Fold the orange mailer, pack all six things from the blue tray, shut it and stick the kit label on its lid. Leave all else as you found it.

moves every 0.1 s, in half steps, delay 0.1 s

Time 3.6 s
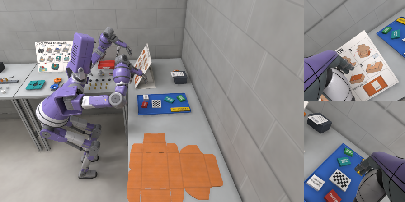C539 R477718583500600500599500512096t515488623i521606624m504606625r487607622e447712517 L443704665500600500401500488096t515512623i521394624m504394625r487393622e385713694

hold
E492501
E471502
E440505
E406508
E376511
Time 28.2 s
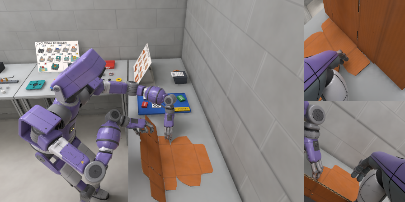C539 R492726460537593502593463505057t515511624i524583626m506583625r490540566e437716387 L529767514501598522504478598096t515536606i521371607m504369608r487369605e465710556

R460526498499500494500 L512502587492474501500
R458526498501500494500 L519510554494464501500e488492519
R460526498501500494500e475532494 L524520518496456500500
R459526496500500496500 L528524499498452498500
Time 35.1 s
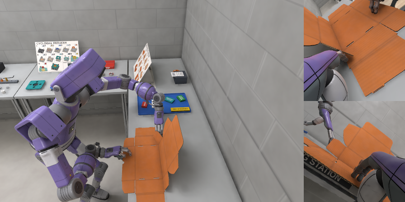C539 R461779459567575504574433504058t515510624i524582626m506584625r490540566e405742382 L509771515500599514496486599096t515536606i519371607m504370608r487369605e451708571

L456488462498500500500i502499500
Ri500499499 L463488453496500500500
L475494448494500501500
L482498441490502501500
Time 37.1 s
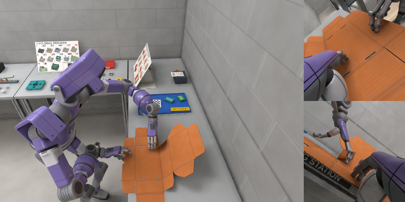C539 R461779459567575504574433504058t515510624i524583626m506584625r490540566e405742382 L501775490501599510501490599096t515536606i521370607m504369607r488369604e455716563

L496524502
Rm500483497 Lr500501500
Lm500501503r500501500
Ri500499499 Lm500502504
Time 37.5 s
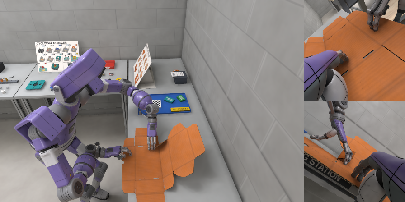C539 R461779459567575503574433504058t515510624i523583626m506584625r490540566e405742382 L501776490501600506501494600096t515536606i521370607m504369606r487369604e454717564

R500514498m500482497 Li499501500
R505502493500498504500
R513488487500498498500i501499500 L498518500510502503500m501502505
R518472480501498494500
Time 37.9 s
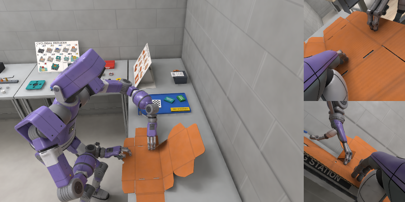C539 R462778458567574504574433504055t515510624i523582625m507579625r490540566e406742381 L501776490502600506501494600096t515536606i521370607m504369606r488370605e454717564

R522458480501498492500i500501501m499491498e510476477 Lm501503505
R523444484501498492500m500507501e516474478 Li501500500m500503505
R519438490501498494500m500514502e516476482 L496518500
R520438496m500515502e515480489 Lm501505505r499499500
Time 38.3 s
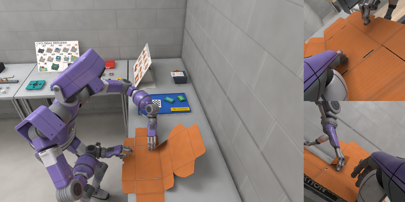C539 R466769455571570505570429505054t515508624i524583626m506570623r490540566e408737376 L501776490502600505501495600096t515536606i521370607m504367607r488370605e454717564

R524442500500500498500t501504500e520482494
R532448501t501507501e526482500 Lm501507506
R542454502t502508501e530482501 Lm501508506
R553462503t502510501e531482505 Li500500501
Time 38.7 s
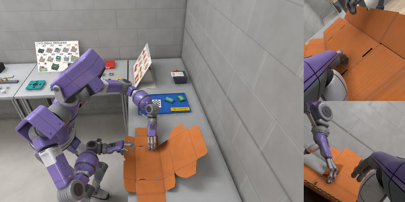C539 R470758455572570506569428505064t514504624i523583626m506582625r490540566e412733375 L501776489502600505501495600096t515536606i521370606m503366607r487369605e454717564

R559470507t503513500e531482509 Lm502509507
R563484506t503514500e531484511 Lm503510507
R563496506t503515500e529486513 Lm503511507r500501500
R563508504t503515500e523492514 Lm504512507
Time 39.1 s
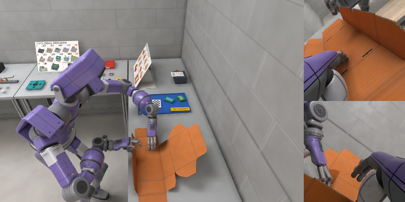C539 R482754456571570505570428506062t514506624i523583626m506583625r490540566e418730377 L501776489502600505501495600096t515536606i521370607m502366607r487369605e454717564

R561516504t503514500e520496516
R553524503t503512499e516500517 Lm504513507
R541526504e511502515 Lm504513507r500499499
R524520502t501505499 Li500500499m504514507
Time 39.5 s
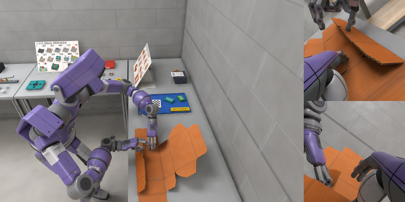C539 R492757457572570506569428505052t516517624i523583626m506583625r490540566e421729380 L501776489502600505501495600096t515536606i521370607m503367607r487370605e454717564

Rt501502500 Lm505514507
Rt502500501 Lm506514507
Rt501498501 Lm507514507
R510510497500502500500t501503501i500498500m500498501
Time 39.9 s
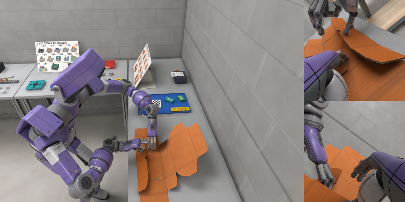C539 R493757457571570506570429506050t515518624i523583626m506583625r490540566e422729380 L501776489502600506500494600096t515536606i521370606m502368607r488369604e454717564

R505508493499502510500t500503501i500495500m500495501 Lm507514507
R499508490498502520500m500495500 L495518507i500500501m508515508
R491504485497502528500t499503500i500495500m500494500
R484504481495500535500t498503500i500495500m500494500e510472481
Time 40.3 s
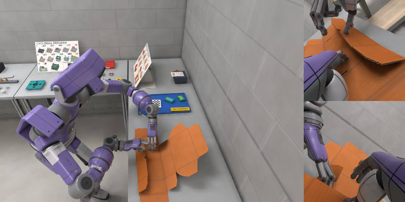C539 R492758455562579505578438505041t517522624i523578626m506577625r490540566e422727378 L501776489502600505500495600096t515536606i521370607m503368607r488369604e454717564

R480502482496500539500t498503500i500494500m500495500e514466481 Lm507516508
R480502484498500538500i500494500m500494500e515466485 Lr499500501
R480506484498500538500t499503500i500494500m500494500
R482512484496500541500t499498500i500494500m500495500 Lm507517508
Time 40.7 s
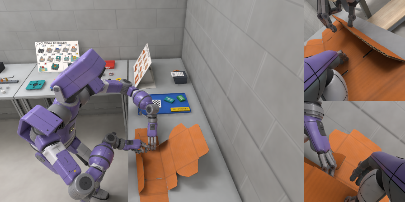C539 R487759452539592504592461507031t516525625i523571626m506570626r490540566e425720375 L501776489502600505500495600096t515536606i521370607m504368607r488369604e454717564

R482514484496500541500i500494500m500494500
R485514485496500539500i500494500m500494500 Lm507517508
R487512489497500534500i500494500m500494500
R491510493499500528500i500494500m500494500e514478501 Lm506517508
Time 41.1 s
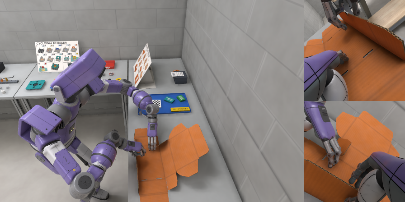C539 R482762448513599501599487507027t515522625i523564626m506563626r490540566e427716374 L501776489502600505500495600096t515536606i521370607m505369607r488369605e454717564

R494506497498500522500i500494500m500494500
R496506498498500520500i500494500m500494500
R496504502500500516500i500494500m500494500 Lm505517508
R498504500499500512500i500493500m500494500 Lr500500499
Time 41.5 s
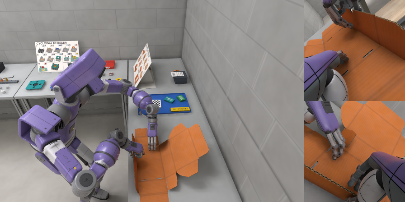C539 R480763448498600500600501507019t515522625i524557626m506556626r490540566e429713375 L501776489502600505500495600096t515536606i521370607m505369607r487369605e454717564

R496502500499500508500t500503500m500497500
R496500500t501514497i499494497m500495497r500500499
R496500500t503530491i497487494m499488493r500500497 Lm504517509
R498500500t505541482i495482490m498482488
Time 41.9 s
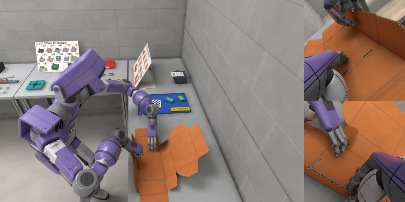C539 R479764448495600500600505507001t515533623i522548623m506549623r490540565e430713375 L501776489502600505500495600096t515536606i521370607m505370608r488370604e454717564

R498500500t505537481i496484491m499484489r500500497
Ri495483491m499483490r500500497 Lr499499500
R498502500t505536482i495482491 Lm503517508
R500504500t505535481m498482489r500500497
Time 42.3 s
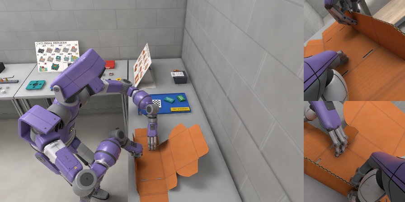C539 R479764448495600500600505507000t515535623i522547624m506548623r490540561e430713375 L501776489502600505500495600096t515536606i521370607m505370608r487369604e454717564

R500510500t505536481i495482490r500501497
R500514500
Rr500501497 Lm503516508
hold
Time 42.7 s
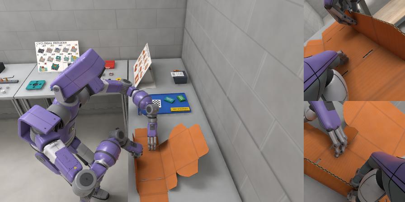C539 R479764448496600500600504507000t515534623i522546624m506547623r490541558e430713375 L501776489502600505500495600096t515536606i521370607m504370608r487369604e454717564

hold
Rt505537480m498484489r500501499 L480498498510492503500
L465480491510484503500
L447470497508482503500
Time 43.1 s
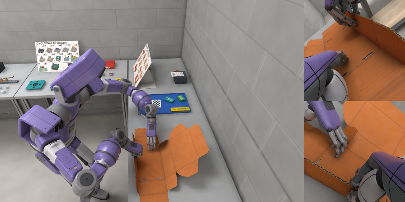C539 R479764448496600500600504507000t515534623i522546624m506547623r490542556e430713375 L497774488500600507494493600096t515536606i521370607m507381614r487369604e453715566

L436470508504486502500m500501501
L437482534m498489495r501500500
L443494560m497486493
L455500575500500502500m497488494
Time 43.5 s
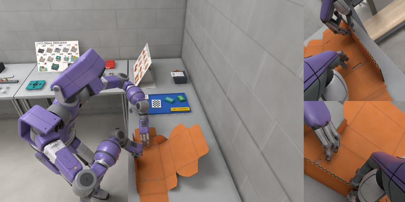C539 R479764448496600500600504507000t515534623i522546624m506547623r490542556e430713375 L485770495500600509488491599096t515536606i521370607m506376612r488369604e446706576

L463500580m498494496
L465500582
L461502582m500499499
L448502569
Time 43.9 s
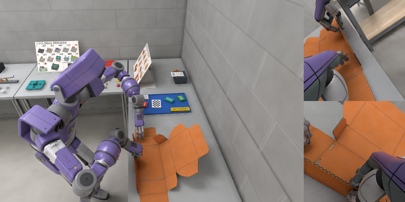C539 R479764448496600500600504507000t515534623i522546624m506547623r490542556e430713375 L477769511499600508488492599096t515536606i521370607m504370608r488369604e437688585

L436502550
L429500517
L432502486
L456502462
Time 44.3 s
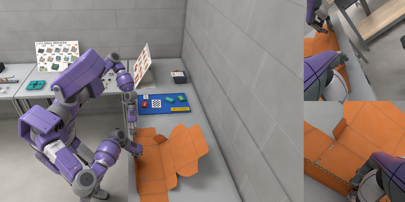C539 R479764448496600500600504507000t515534623i522546624m506547623r490542556e430713375 L463770516499600509488491599096t515536606i521370607m504370608r488369604e434674586

R498514498 L488502453
L521500462
L543500482
L557500491r499500500
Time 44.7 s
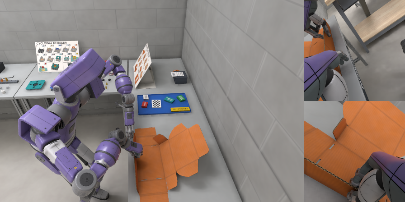C539 R479764448496600500600504507000t515534623i522546624m506547623r490542556e430713375 L465770509499600509488491599096t515536606i521370607m504370608r488369604e436682586

L561500490
L561500482
L560500474
L553500463e528562475
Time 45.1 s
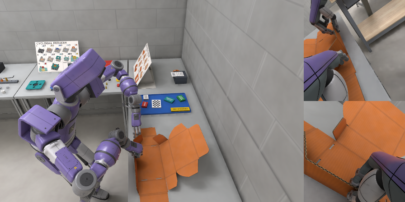C539 R479764448496600500600504507000t515534623i522546624m506547623r490542556e430713375 L477770506499600508488491599096t515536606i521370607m504370608r488369605e439694583

L544500452
L533500441r498500499
L522500438r500500499
L512500437500502498500
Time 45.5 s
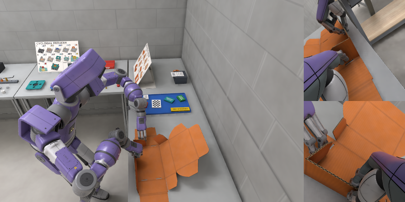C539 R479764448496600500600504507000t515534623i522546624m506547623r490542556e430713375 L484770494499600509488491599096t515536606i521371608m504370608r487369604e446707576

L505500441500506500500i500499499r501500500
L499500450500516500500
L494500462500522500500i500498498
L488500477500518500500
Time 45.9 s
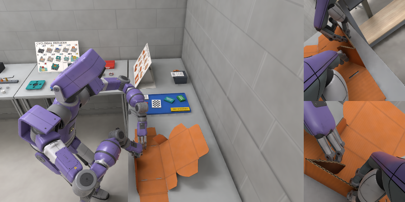C539 R479764448496600500600504507000t515534623i522546624m506547623r490542556e430713375 L484769484500600509498491600096t515536606i521371608m504370608r487369604e451714568

L483500488
L487500495
L500500502500496500500i501499499
Rm498484490r500501500 L524496516500488500500
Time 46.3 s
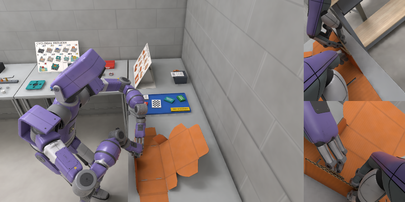C539 R479764448496600500600504507000t515534623i522546624m506547623r490542556e430713375 L482769483500600509500491600096t515536606i520370607m504370608r487369604e451715568

L539488528500480500500
L534468541500482500500i501499500
L519450550500488500500i501500500
L508438562i500501501
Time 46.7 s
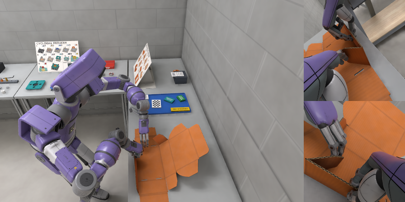C539 R479764448496600500600504507000t515534623i522546624m506547623r490543556e430713375 L488763491499600509488491599096t515536606i521369606m504370608r488369604e449708573

L501442572
L490460589
L480480606
L471500619498500500500
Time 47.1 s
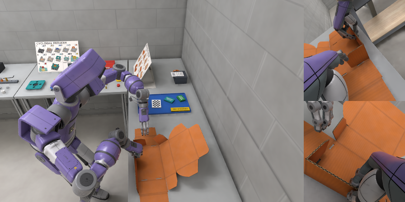C539 R479764448496600500600504507000t515534623i522546624m506547623r490543556e430713375 L486754508499600509488491599096t515536606i521371607m504370608r488369604e440689583

L466512626496500500500e438364524
L465528618490500501500e447404511
L464542612484500500500e453448508
L467548600482500498500
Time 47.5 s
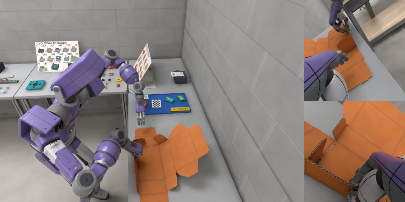C539 R479764448496600500600504507000t515534623i522546624m506547623r490543556e430714375 L478759533500600502488498599096t515536606i521371607m504370608r488369604e428668587

L472546583482500498500
L481530550
L492512519496500498500
hold
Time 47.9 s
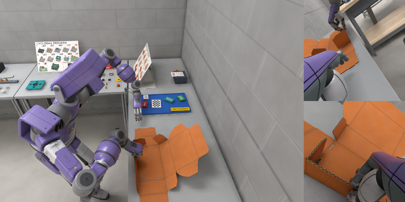C539 R479764448496600500600504507000t515534623i522546624m506547623r490543556e430713375 L474765544501600493488507599096t515536606i521371607m504370608r488369604e424668588

hold
hold
Lt516489507i501497499m500499500
Lt548461510i503493496m500494501r499498500
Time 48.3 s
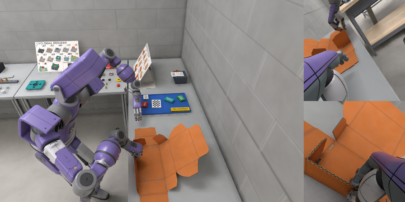C539 R479764448496600500600504507000t515534623i522546624m506547623r490543556e430713375 L474765544502600493487507599096t518535607i521370607m504369608r488369604e424668588

Lt565427498i504491494m500484498r498493498
Lt551401475i504490492m500479493r496488495
Lt506398460i503494495m500487496r496489494
Lt479428467i502496496m500496499
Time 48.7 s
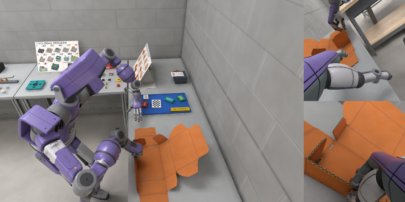C539 R479764448496600500600504507000t515534623i522546624m506547623r490543556e430713375 L474765544502600493487507599068t588436591i526358599m504348603r484357599e424668588

Lt469461483i501498498m500499499
Lt481486496
R498512498 L502504500t492495498
R498498498 L500524504496500500500t496498499
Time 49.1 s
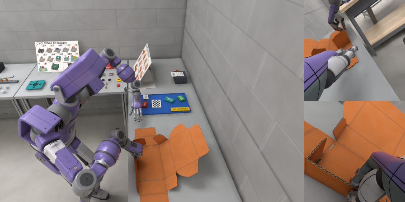C539 R479764448496600500600504507000t515534623i522546624m506547623r490543556e430713375 L474766544502600493488507599030t557397575i527356597m504347602r483356597e424668588

R498484498 L499544508490500499500t498499500
R500474500 L497546510488502499500
R500472500 L497540508490502499500
R500474500 L497536508492500499500
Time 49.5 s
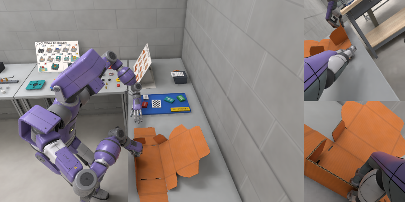C539 R479759448495600500600505507000t515535623i522546624m506547623r490543556e430712374 L474774545502599486488515598030t556396575i527356597m504347602r483356597e427675588

R500474500e508480497 L497536508492498499500t501500500
R500476502 L496534502492500499500
R500476500 L499530494494500499500
R500482500e504494500 L502520476t497499500e502528500
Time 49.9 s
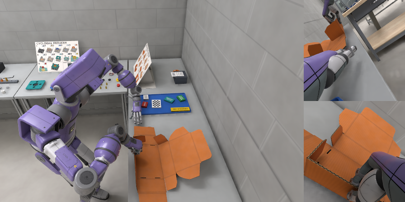C539 R479754448495600500600505507000t515535623i522546624m506547623r490543556e432708374 L473781546503598480488520597030t557397574i527356597m504347602r483356597e428682588

Re502496500 L504508457500500500500
L508500439
L510494433t501500500
R500510500 L512482433504500502500m501501502
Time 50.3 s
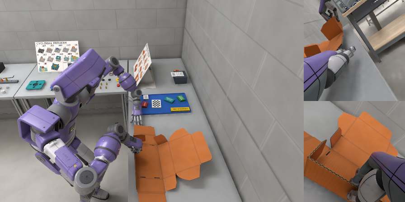C539 R479753448495600500600505507000t515535623i522546624m506547624r490543556e432708374 L475782535503598480488520597029t554396575i527356597m504347602r483356598e430684587

R500520500 L514464438506500501500
R500532500 L511450451t501500500
R500540500 L508442461m500499499
R498542500 L505438465
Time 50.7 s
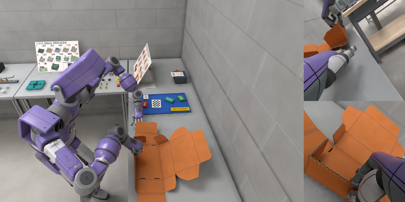C539 R479759448495600500600505507000t516535623i522546624m506547623r490543556e431711375 L477773524502599483488517598029t557396574i527356597m505348604r483356598e429683588

R500540500 L504438461t498499500
R500532498 L506440455t499500500m499498497
R500520500 L507444447
R498514500 L507452443t501500500m499496496
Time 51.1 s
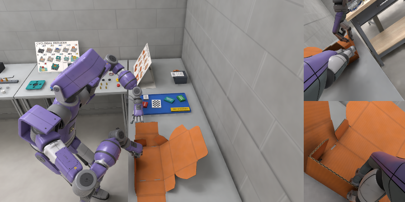C539 R479764448496600500600504507000t516534623i522546624m506546623r490543556e429714375 L478760515502599483488517598029t555396574i527356597m504349604r483356598e428681588

L508464439t501500500m500496496
L509474443
L507484447
L505492465t501500500m500498497
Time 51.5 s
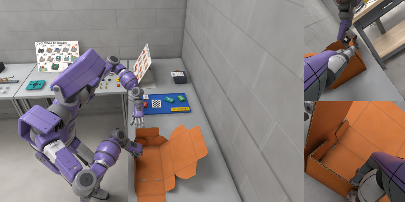C539 R479764448496600500600504507000t515534623i522546624m506546623r490543556e429714375 L479754504502599483488517598030t556396574i527356597m504346602r483356598e434683586

L502496484
L503494510502500500500t499500500
L503488536506500499500t497499500
L504474560510500501500
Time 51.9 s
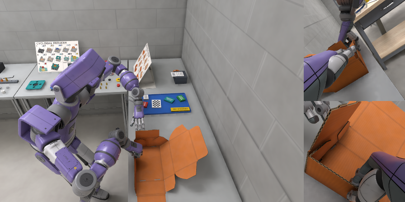C539 R479764448496600500600504507000t515534623i522546624m506546623r490543556e429714375 L480753505502599485488515598031t557397574i527356597m504345600r483356598e433682587

L507458578514500503500t496498500m501500500e453482516
L513446573516500502500t501500500m500500501e459488512
L521436552518500502500m500501501
L531452507m500501501
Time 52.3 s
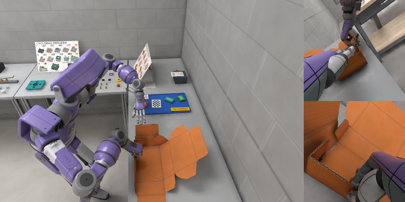C539 R479764448496600500600504507000t515534623i522546624m506546623r490543556e429714375 L482742519501600495488505599030t555396574i527356597m504345601r483356598e425679589

L541478464502500502500t502501500m500501501
L550506433494500501500t501500500
L555520419490500499500t499500500
L561538422484500498500t499500500
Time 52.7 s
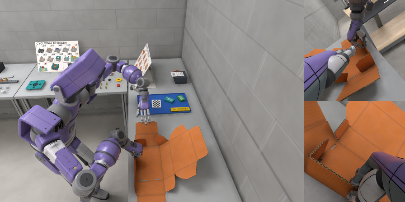C539 R479764448496600500600504507000t515534623i522546624m506546623r490543556e429714375 L491741507501600493488507599030t557397574i527356597m505346601r483356598e438683584

L561552442478500496500t498499500
L561566460472500497500t500499500
L560572472469500495500t499499500
L556572479471498495500t499500500
